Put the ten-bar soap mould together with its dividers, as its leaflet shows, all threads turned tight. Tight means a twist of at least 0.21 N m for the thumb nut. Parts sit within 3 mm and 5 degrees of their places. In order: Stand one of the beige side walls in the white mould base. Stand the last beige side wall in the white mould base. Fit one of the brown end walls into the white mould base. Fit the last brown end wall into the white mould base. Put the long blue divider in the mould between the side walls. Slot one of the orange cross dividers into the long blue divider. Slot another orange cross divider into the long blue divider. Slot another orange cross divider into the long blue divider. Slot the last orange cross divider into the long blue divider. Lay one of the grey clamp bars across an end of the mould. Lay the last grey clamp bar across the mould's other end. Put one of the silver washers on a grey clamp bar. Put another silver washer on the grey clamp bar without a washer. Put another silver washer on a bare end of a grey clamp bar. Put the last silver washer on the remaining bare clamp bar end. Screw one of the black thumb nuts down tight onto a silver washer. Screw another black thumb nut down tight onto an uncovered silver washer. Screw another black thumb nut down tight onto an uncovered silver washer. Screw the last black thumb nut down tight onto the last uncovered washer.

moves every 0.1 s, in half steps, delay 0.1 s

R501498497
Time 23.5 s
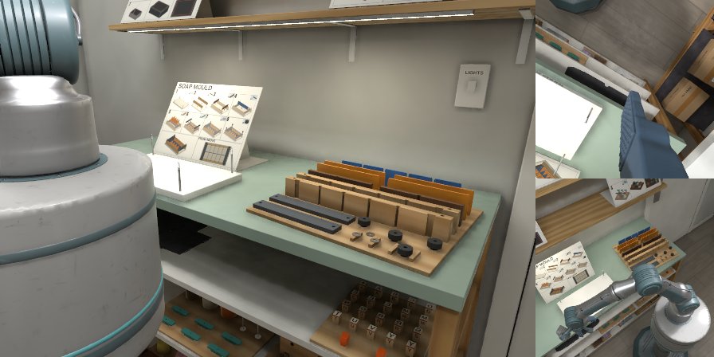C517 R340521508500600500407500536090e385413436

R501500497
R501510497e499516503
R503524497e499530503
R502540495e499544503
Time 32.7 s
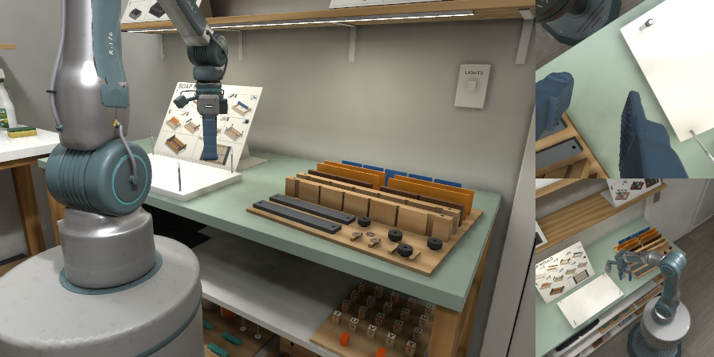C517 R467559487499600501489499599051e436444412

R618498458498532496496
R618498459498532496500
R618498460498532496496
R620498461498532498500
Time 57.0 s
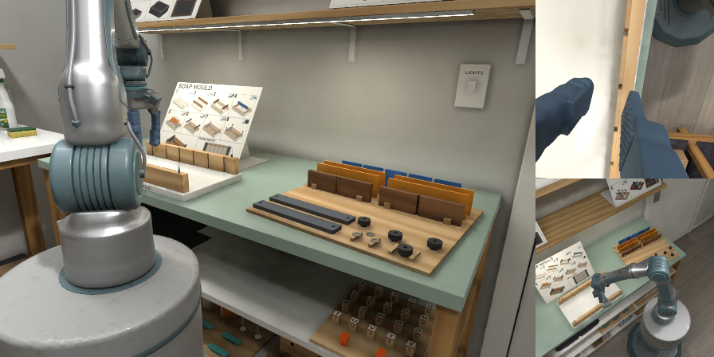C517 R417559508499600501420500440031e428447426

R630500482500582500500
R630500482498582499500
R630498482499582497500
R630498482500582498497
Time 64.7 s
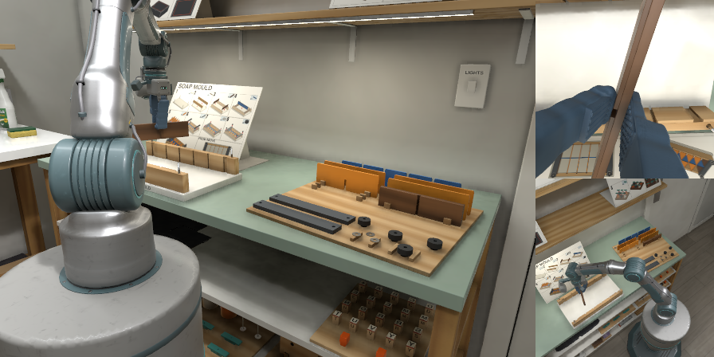C517 R408553549498600499437500577011e421464461

R391500544500468503500
R407514536501472501500
R430530527501480501500
R463536512501490502500
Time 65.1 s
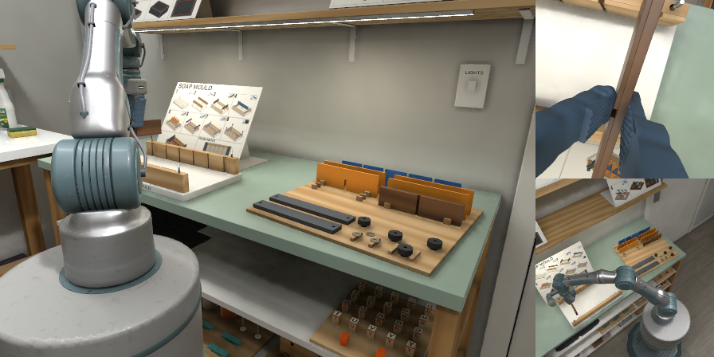C517 R387555558498600498422500563011e412473470

R490530503
R502516496
hold
hold
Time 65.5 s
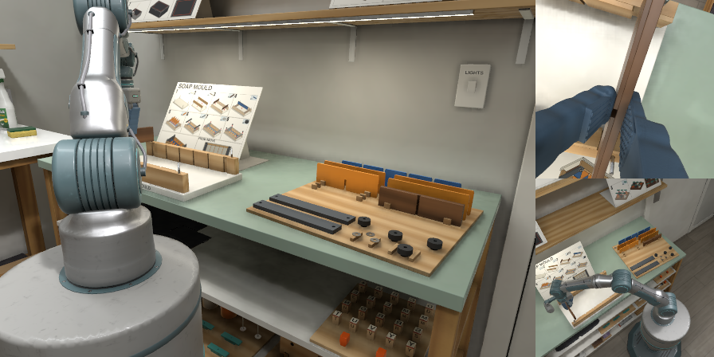C517 R384561559498600498420499560011e411475471

hold
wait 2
R503498498
R506498495
hold
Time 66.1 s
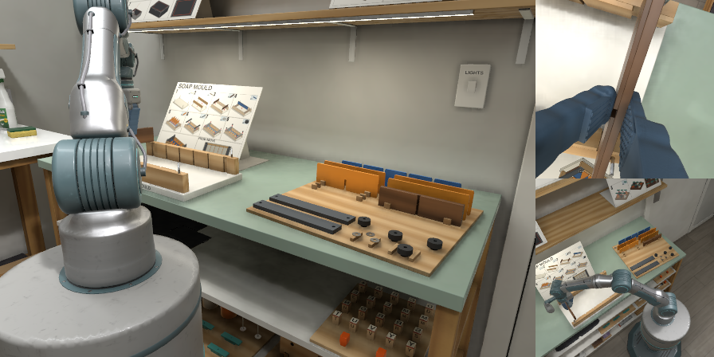C517 R384561559498600498420499561011e411475471

R503494498
hold
hold
R502500496500496500500
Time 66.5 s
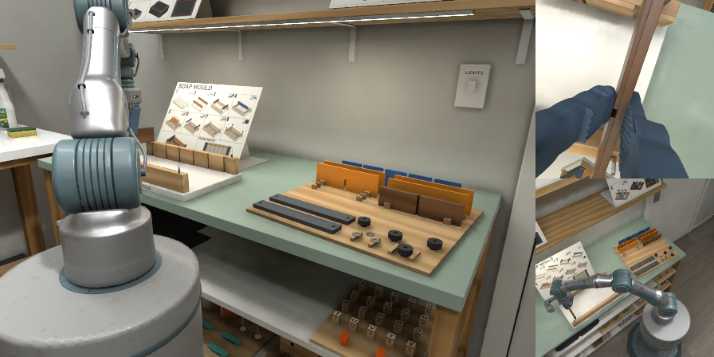C517 R385561559498600498420499561011e411474471

R500500497501494502500
hold
R500498497
R502502496
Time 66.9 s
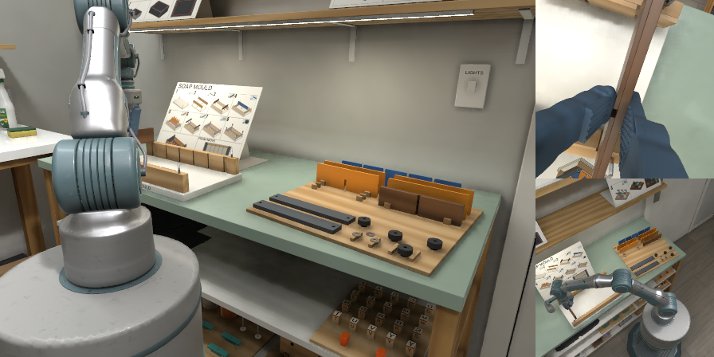C517 R384561559497600498419499558011e411474471

R502504499
R503504500
R503502500
R503502498503498498500
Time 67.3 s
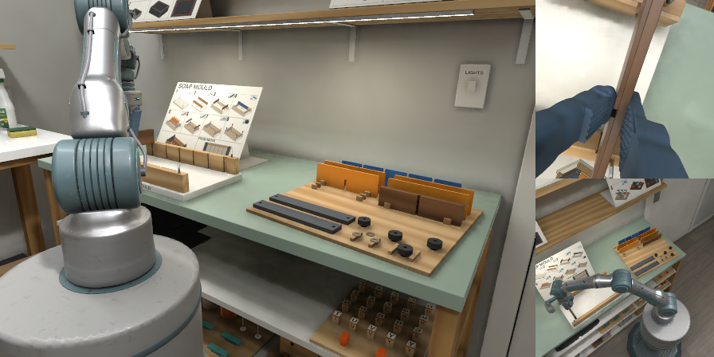C517 R385563559497600498419499558011e411475471

R500506497506498495500
R499514496
R499524496
R502538496
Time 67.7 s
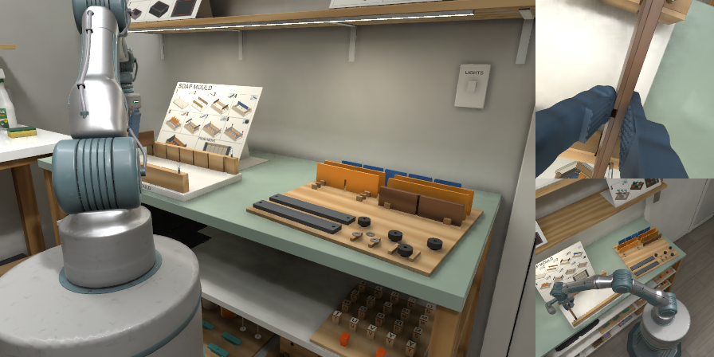C517 R385566559499600501418499558011e411474471

R502546496
R500540497
R500524497
R500510497
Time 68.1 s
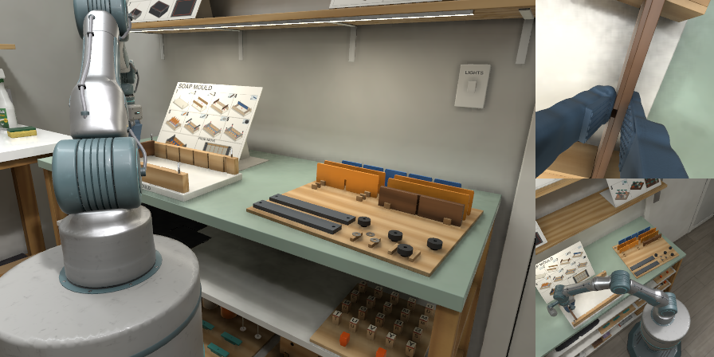C517 R385574559499600501418499558011e410476473

R502502496
hold
hold
R500496497500502500515
hold
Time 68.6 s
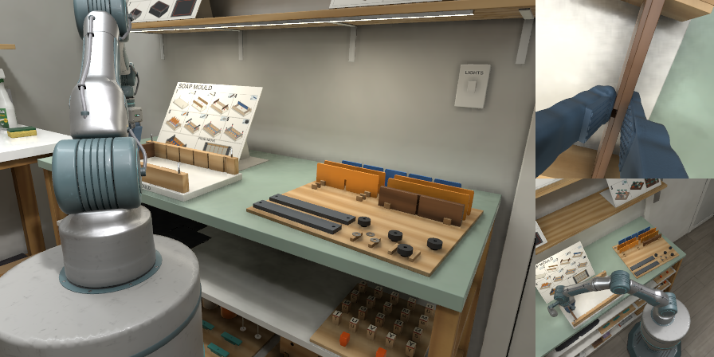C517 R385575559499600501419499558011e410477473

hold
hold
R502494499
R498482501
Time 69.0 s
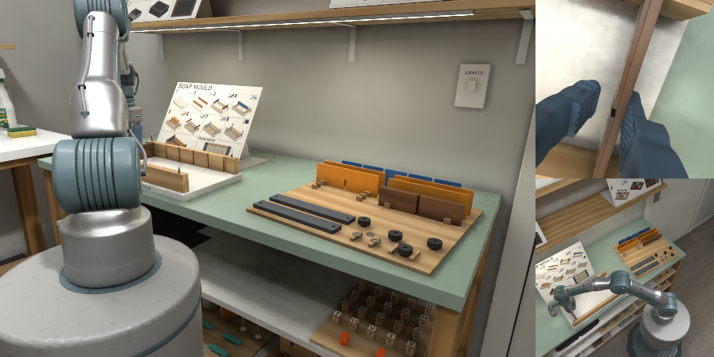C517 R385575559499600501419499558026e410477473

R494464502
R494442502
R502428496
R527432486501504502500
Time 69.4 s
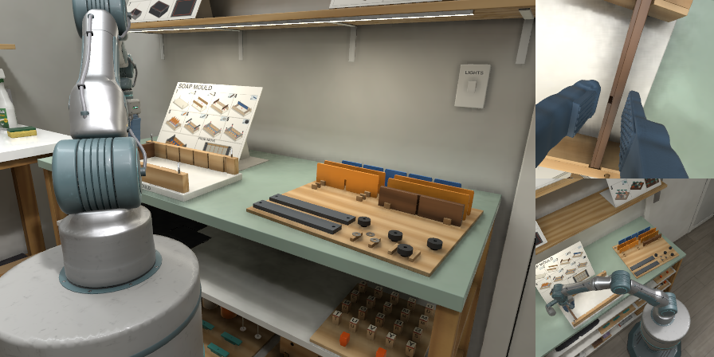C517 R384566560499600501419499558026e410475471

R553446471501512502500
R584470458500520500500
R601486447499524498500
R611496443499524498500
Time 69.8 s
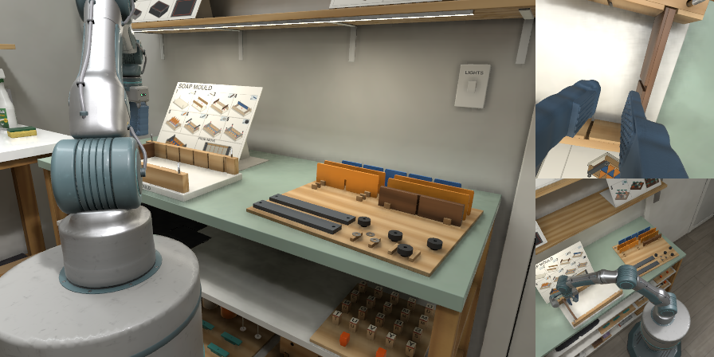C517 R399559553499600501426498568026e418466463

R614496441500524500500
R614498442500526500500
R613498441499526499500
R611498441498526499500
